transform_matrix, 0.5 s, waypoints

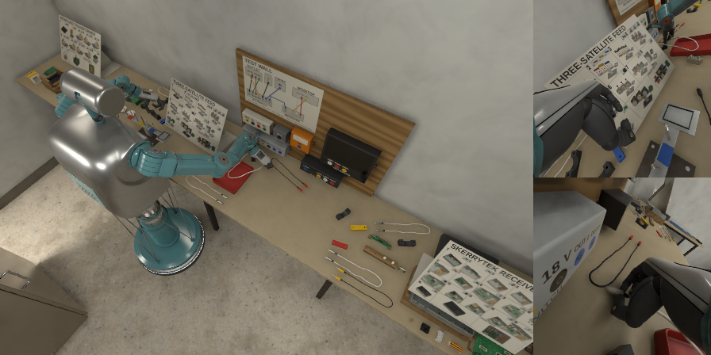R 554 -436 1, 21 -4 -98, -19 -98 0, 0, tips 18 35 105, 19 56 107, 7 43 73. L 407 207 178, -14 -22 -97, -85 53 0, 10, tips 17 -29 107, 18 -65 107, 6 -43 74. Base. Camera -268 -979 1418, 45 30 -84, 56 -83 1
right matrix: 0.960 -0.187 0.210 0.554 -0.183 -0.982 -0.041 -0.436 0.214 0.001 -0.977 0.001; gripper: 0.000; thumb: 0.018 0.035 0.105; index: 0.019 0.056 0.107; middle: 0.007 0.043 0.073
left matrix: -0.513 -0.847 -0.140 0.407 -0.818 0.532 -0.220 0.207 0.261 0.001 -0.965 0.178; gripper: 0.010; thumb: 0.017 -0.029 0.107; index: 0.018 -0.065 0.107; middle: 0.006 -0.043 0.074
base: 0.000 0.000 0.000

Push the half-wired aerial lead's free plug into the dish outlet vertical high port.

right thumb: 0.020 0.053 0.095; index: 0.023 0.039 0.097; middle: 0.007 0.043 0.067
left gripper: 0.011; thumb: 0.017 -0.028 0.106; index: 0.018 -0.066 0.108
